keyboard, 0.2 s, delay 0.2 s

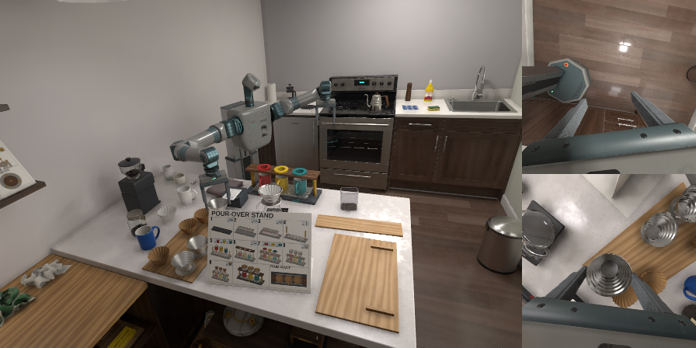R -286 765 1245, 0 100 -1, -94 -1 -34, 101. L 404 675 2091, 0 100 0, 100 0 -8, 104. Base. Camera 923, -4 45 89, 100 10 0

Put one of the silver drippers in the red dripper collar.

R> d24 r17 w36 q1 x10
